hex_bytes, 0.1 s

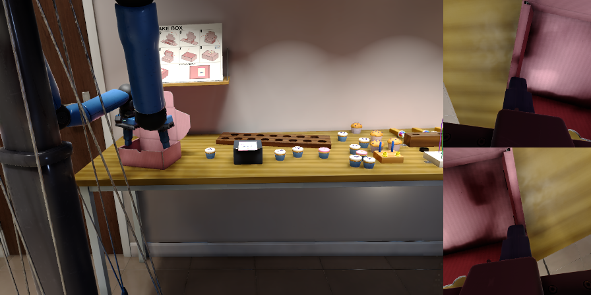R -250 403 1290, 14 99 -3, 93 -14 -34, 0. L -429 403 1356, -13 99 8, 93 15 -33, 0. Base. Camera 493, -1 31 95, 100 4 0

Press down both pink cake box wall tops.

8018047EA800800800FFF8047FB7F1800800800FFF800800800
